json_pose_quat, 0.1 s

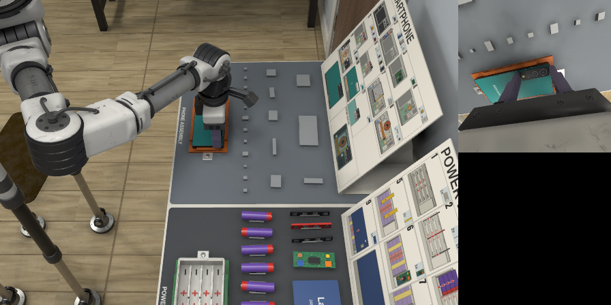R 644 -62 29, 0 0 -100, -3 -100 0, 58. Base. Camera 705 -830 936, -3 61 -79, 100 0 -4
{"arm": {"position": [0.644, -0.062, 0.029], "rotation": [0.002, 1.000, -0.013, 0.001], "gripper": 0.058}, "base": [0.000, 0.000, 0.000]}

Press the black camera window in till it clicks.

{"arm": {"position": [0.644, -0.062, 0.035], "gripper": 0.033}}
